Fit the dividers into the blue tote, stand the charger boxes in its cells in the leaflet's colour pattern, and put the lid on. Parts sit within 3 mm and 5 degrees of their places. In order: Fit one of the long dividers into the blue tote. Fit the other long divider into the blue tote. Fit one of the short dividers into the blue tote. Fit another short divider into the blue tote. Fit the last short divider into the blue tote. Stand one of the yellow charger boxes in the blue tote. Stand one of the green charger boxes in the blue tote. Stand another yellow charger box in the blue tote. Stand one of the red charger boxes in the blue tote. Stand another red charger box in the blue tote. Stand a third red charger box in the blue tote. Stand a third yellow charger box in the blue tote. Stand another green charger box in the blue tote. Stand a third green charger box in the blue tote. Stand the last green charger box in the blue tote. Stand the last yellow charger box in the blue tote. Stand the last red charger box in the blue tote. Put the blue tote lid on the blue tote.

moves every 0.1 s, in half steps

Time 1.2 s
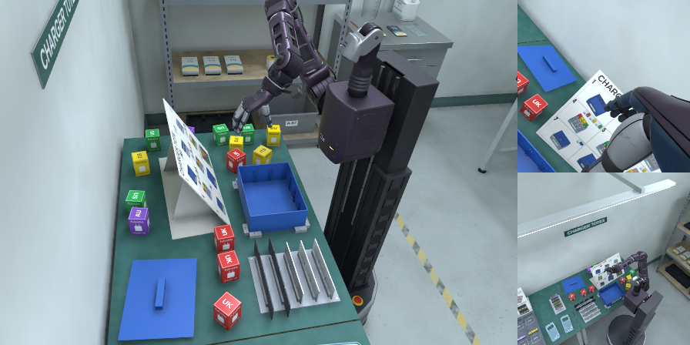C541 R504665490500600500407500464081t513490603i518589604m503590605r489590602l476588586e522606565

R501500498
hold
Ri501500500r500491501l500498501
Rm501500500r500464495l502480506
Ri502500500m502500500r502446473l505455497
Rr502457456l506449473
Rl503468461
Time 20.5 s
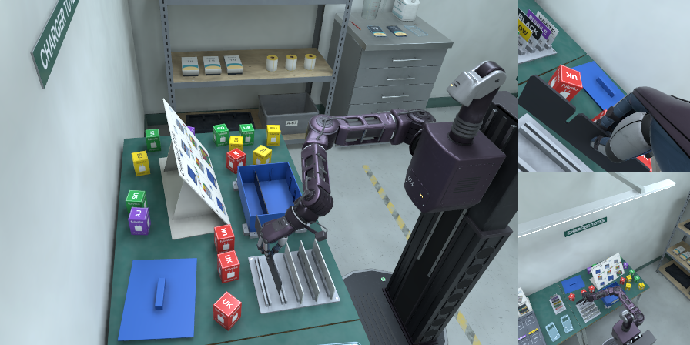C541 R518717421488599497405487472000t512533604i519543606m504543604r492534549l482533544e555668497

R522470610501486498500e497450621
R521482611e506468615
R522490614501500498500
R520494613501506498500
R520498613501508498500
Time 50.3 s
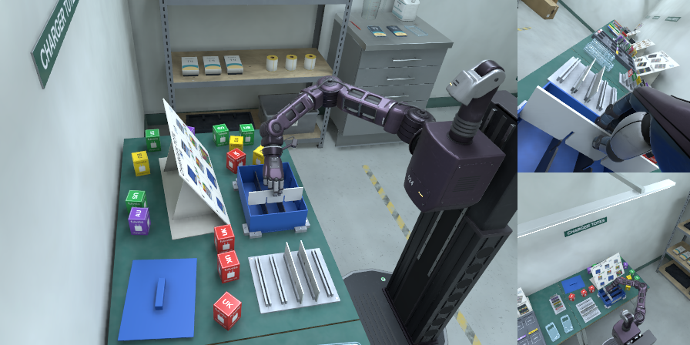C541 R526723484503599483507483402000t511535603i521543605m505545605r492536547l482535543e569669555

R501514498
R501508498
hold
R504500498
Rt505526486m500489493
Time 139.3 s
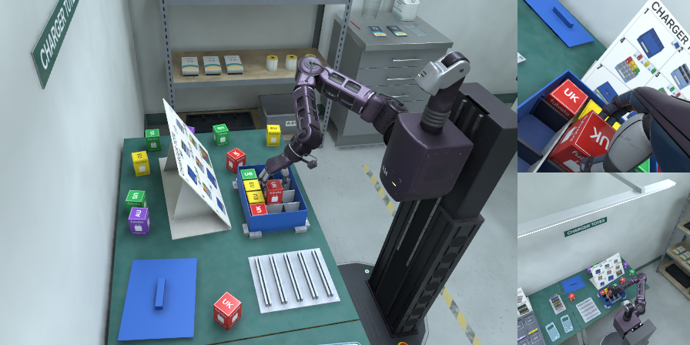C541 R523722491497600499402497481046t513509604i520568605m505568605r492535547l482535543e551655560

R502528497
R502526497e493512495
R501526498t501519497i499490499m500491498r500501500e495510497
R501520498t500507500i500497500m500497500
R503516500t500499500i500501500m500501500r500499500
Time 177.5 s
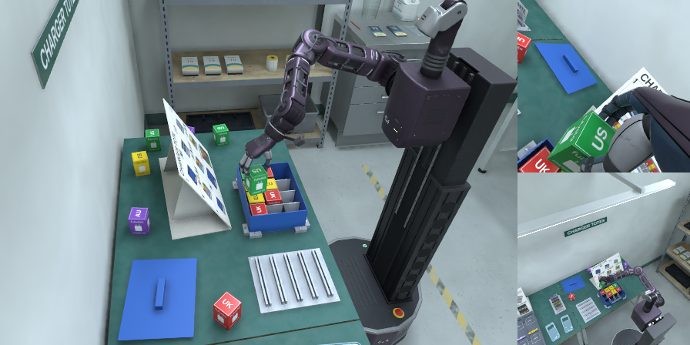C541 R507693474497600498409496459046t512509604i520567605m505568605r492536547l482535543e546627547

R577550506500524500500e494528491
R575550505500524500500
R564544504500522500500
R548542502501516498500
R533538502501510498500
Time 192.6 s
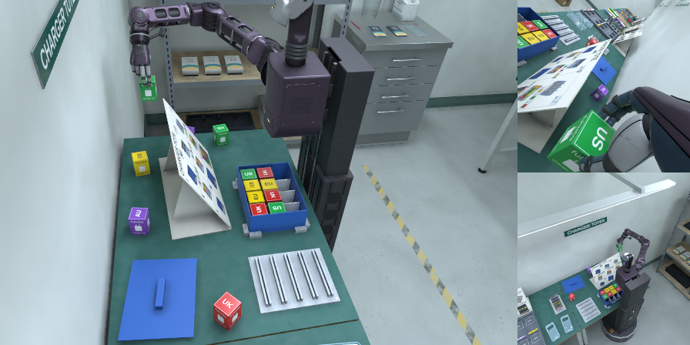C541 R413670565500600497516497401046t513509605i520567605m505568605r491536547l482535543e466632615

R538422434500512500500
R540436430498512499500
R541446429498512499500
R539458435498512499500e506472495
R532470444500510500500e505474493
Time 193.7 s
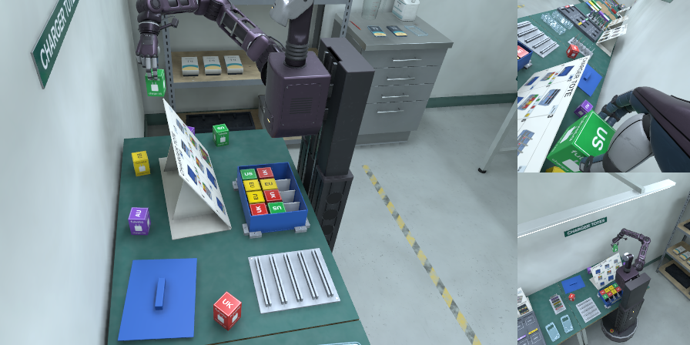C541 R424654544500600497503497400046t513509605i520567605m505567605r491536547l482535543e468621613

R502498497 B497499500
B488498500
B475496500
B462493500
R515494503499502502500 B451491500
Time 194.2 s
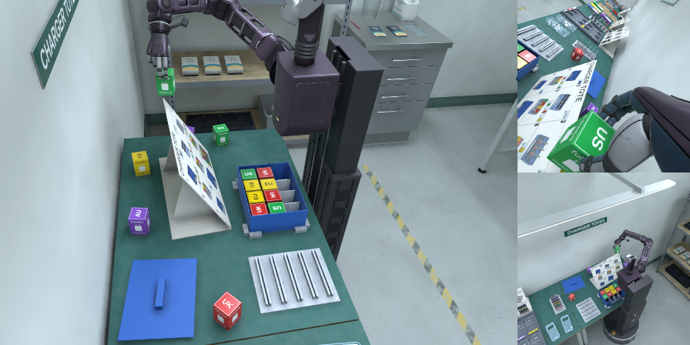C541 R435654548500600497503497400046t513509605i520567605m505567605r491536547l482535543e477621617

B442489500
Rt501526495m500488497 B436488500
B435487500
B435488499
B437488499
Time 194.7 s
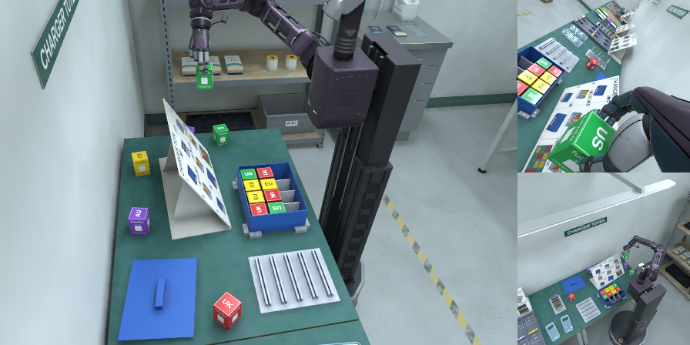C541 R466654561500600497502497400046t513509605i520567605m505568605r491536547l482535543e506622629

B443489500
R502498497 B453491500
B463493500
B476496500
B489497500
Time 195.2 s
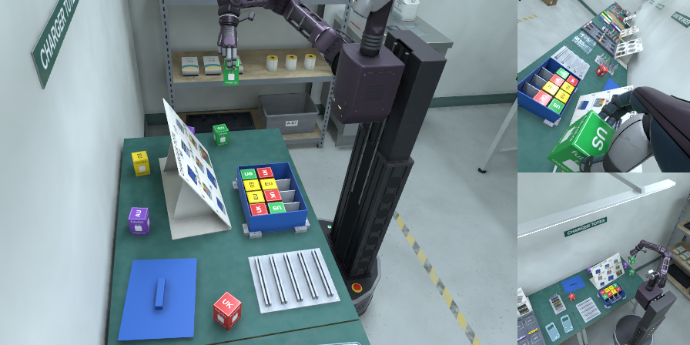C541 R485653569500600496502496400046t513509605i520567605m505568605r491536547l482535543e527621637

B500491500
B505479499
B507469499
B507468499
B505476500
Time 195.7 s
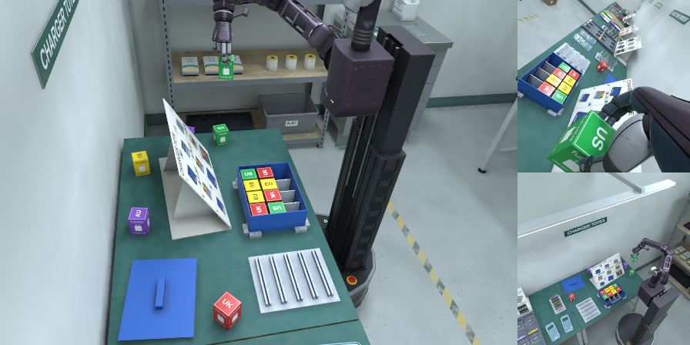C541 R479654581500600496502496400046t513509605i520567605m505568605r491536547l482535543e524622648

hold
hold
hold
hold
R499500509500500500500
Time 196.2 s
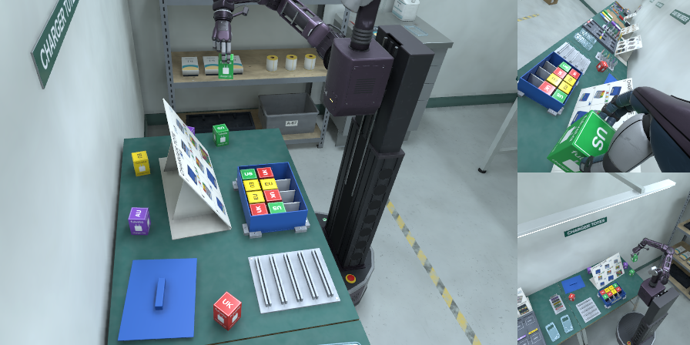C541 R479653580500600497502497400046t513509605i520567605m505568605r491536547l482535543e523621650

hold
hold
hold
hold
R503500500
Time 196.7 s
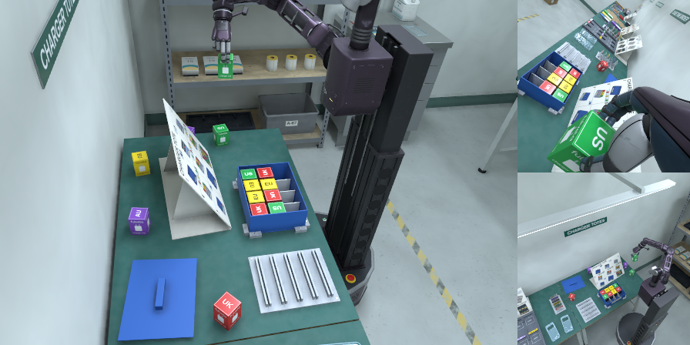C541 R479654581500600497502497400046t513509605i520567605m505568605r491536547l482535543e523621650

R503500500
R506502492
R512506484
R525518469500498500500
R537530455500496500500
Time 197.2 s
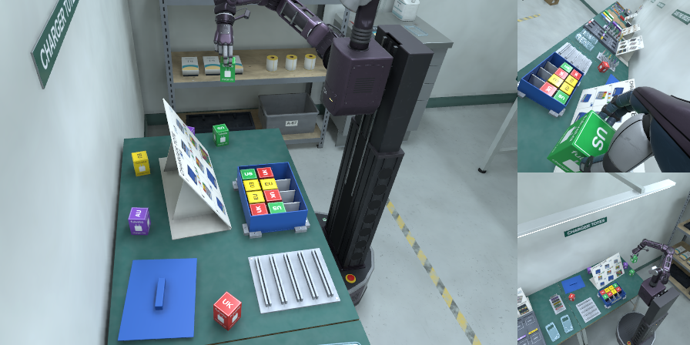C541 R482656577500600497503497400046t513509605i520567605m505568605r491536547l482535543e522622650

R549542439500496500500
R558550426500494500500e487496483
R564556421500494500500e481492474
R565556419500494500500e477490466
R567558417499494502500e471488455
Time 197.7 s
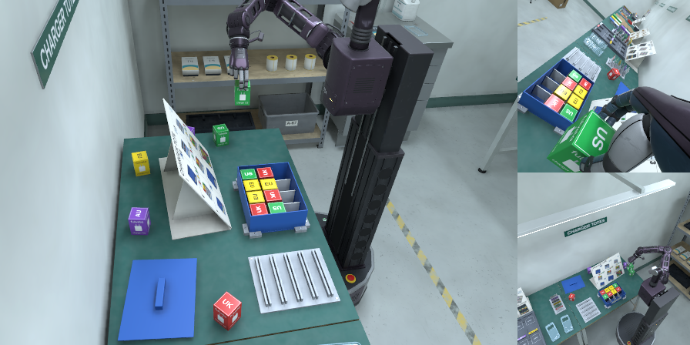C541 R495668561500600498507498400046t513509605i520567605m505568605r491536547l482535543e518620644

R567558417497494500500e469484443
R567558417498494499500
R565558416500494500500
R566558415
R566558415499496502500e481456378
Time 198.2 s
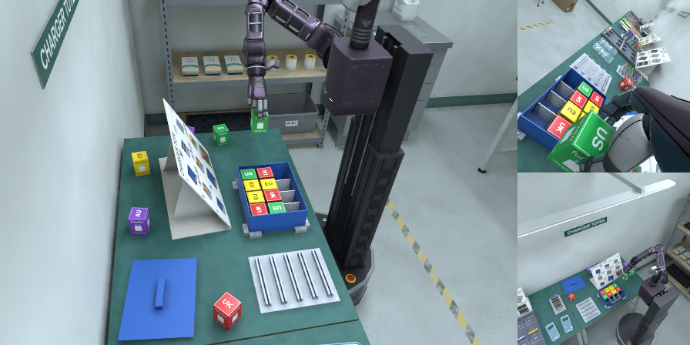C541 R512684538500600498512498401046t513509605i520567605m505568605r491536547l482535543e510615625

R563554422497496500500e494450370
R556548432500494500500e502460374
R555548436501494498500e489504399
R557552430500494500500e465564421
R556552425497496500500e456598434
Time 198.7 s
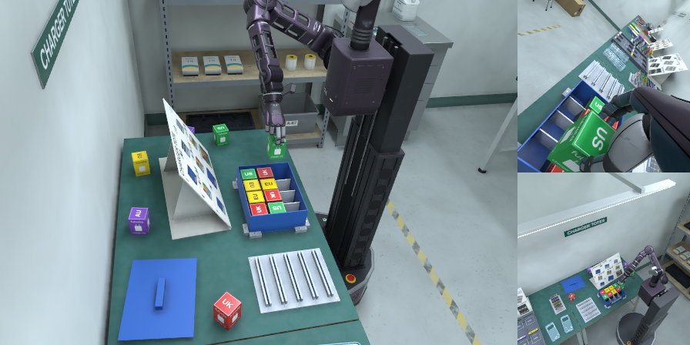C541 R527698521501600498518498402046t513509605i520567605m505568605r491536547l482535543e506613597

R552548427497496500500
R547546438
R535542454499498502500
R524538470
R510530485
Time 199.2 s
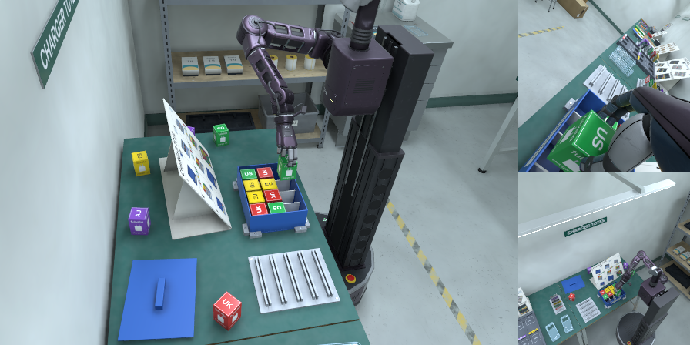C541 R535708508500600497520497402046t513509605i520567605m505568605r491536547l482535543e501632584

R503520495
R500508500
hold
hold
R501502498
R501508498502500501500t503526495
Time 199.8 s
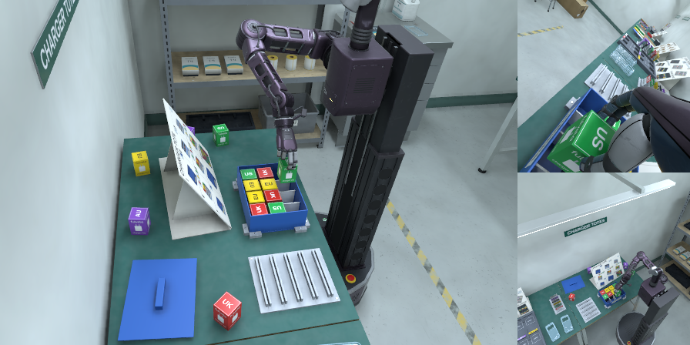C541 R535710508500600497520497402046t513509605i520567605m505568605r491536547l482535543e500635583

R501520498
R501530498
R501534498
R501530498
R503524500
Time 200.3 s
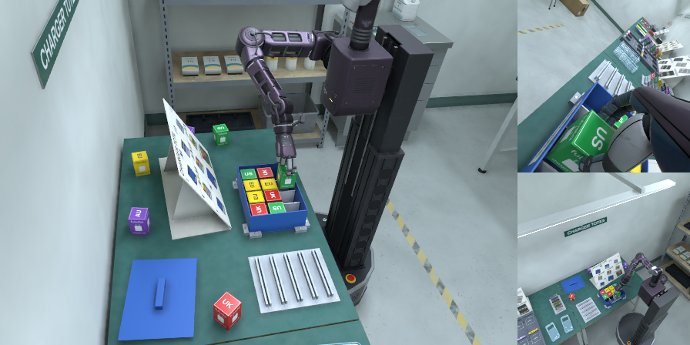C541 R535716508500600498520498402046t514509605i520567605m505567605r491536547l482535543e500642582

R503516500
R501508498
hold
R503500500
hold
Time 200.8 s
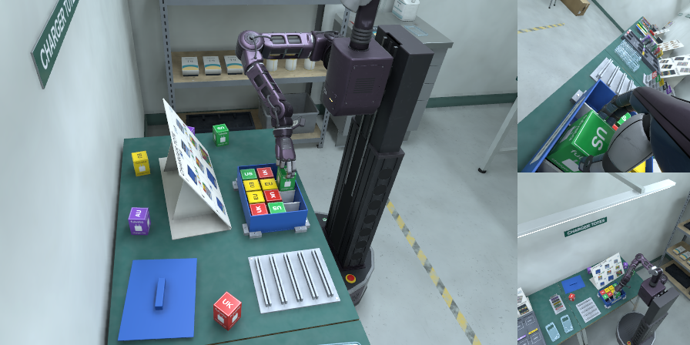C541 R535719508500600498520498402046t514509605i520567605m505567605r491536547l482535543e499644582

hold
R500512500t501526495m499488498
R500526500
R501536498
R501536498
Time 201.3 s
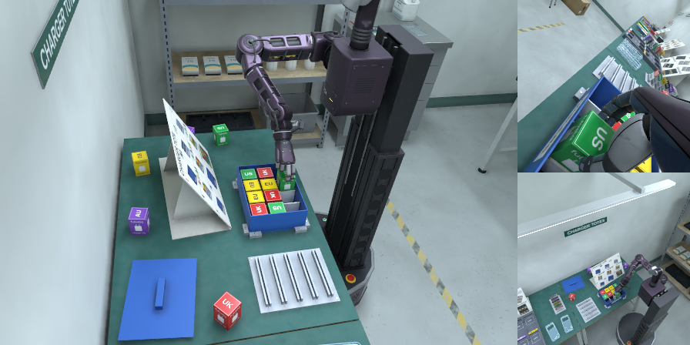C541 R535724508500600498520498402046t514509605i520567605m505567606r491536547l482535543e499649582

R503536500
R503534500t500520497i499491499m500491498
R503528500t500507500i500497500m500497500e502522497
R501520498t500499500i500501500m500501500
R501512498t500497500i500503500m500503500
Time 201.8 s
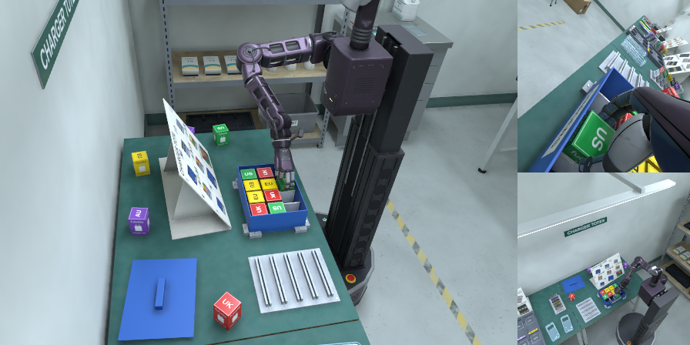C541 R535731508500600498520498402048t513507605i520568605m505568606r491536547l482535543e500655582

R500506500t500496500i500505500m500505500e501518506
Rt500494500i500508500m500508500r500500503l500498502e500512507
R502500501t499496500i500505500m500506500r500499503l500499502
Rt499499500m500503499r500498506l500498505
Rm500500499r500500504
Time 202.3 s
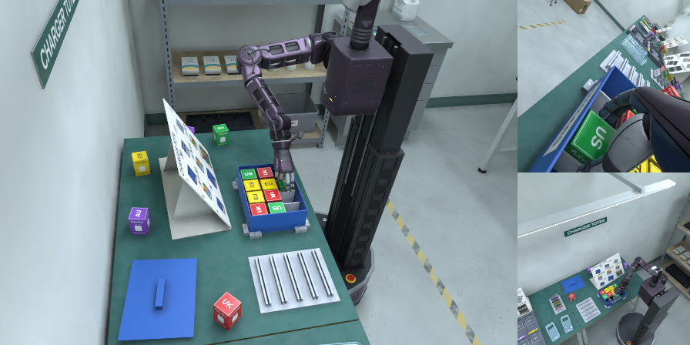C541 R535732508500600498520498402062t513502605i520576605m505576606r491534550l482534546e500657583

R501500498r500500503l500500502
R501494498r500500502l501500501
R501486498r500499502l501500501
R503482500r500500502l501500502e497500510
Rr500500501e499530522
